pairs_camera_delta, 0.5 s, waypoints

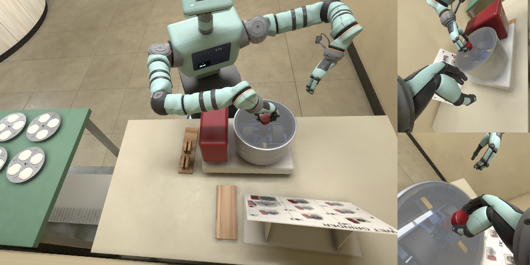R 257 -54 858, 13 52 84, 99 -15 -6, 32, tips 13 19 104, 17 64 105, 3 63 105. L 442 -177 845, 17 55 82, 67 -68 31, 37, tips 13 -14 104, 18 -64 105, 3 -64 106. Base. Camera 985, -13 -52 -84

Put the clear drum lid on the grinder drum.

R: position x=-3 y=-10 z=-16 grip=+4 thumb thumb_x=+0 thumb_y=-3 thumb_z=+0 index index_x=+0 index_y=+3 index_z=+0 middle middle_x=+0 middle_y=+3 middle_z=+1 | L: position x=+0 y=+0 z=+0 grip=+1 thumb thumb_x=+0 thumb_y=+0 thumb_z=+0 index index_x=+0 index_y=+0 index_z=+0 middle middle_x=+0 middle_y=+1 middle_z=+0 | base forward=+0 left=+0 turn_left=+0.0
